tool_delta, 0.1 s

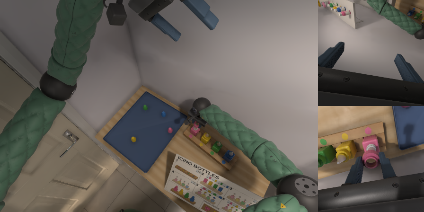R 157 1009 442, 0 100 0, -73 0 68, 34. L 47 257 322, 72 67 -18, -48 68 56, 110. Base. Camera 1169, -5 87 49, 100 6 0

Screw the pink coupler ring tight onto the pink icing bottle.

R499500521500500500490 L499501500 B500500500
